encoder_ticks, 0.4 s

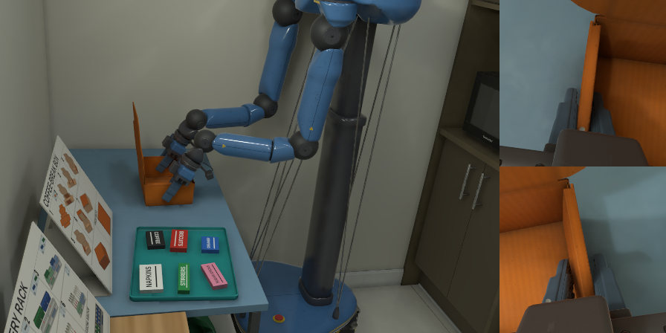R joints -25 3 91 -18 -65 26, 546 -68 840, 55 -5 -83, 2 -100 7, 25. L joints -11 -1 96 -11 -63 13, 541 161 835, 54 6 -84, 1 -100 -7, 15. Torso joints 735. Base. Camera 703 1742 1648, -24 -88 -40, -97 23 9
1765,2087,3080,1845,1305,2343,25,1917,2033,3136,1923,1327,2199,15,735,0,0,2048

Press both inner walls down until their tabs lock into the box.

1766,2090,3074,1836,1301,2344,12,1915,2035,3134,1909,1322,2196,8,735,0,0,2048
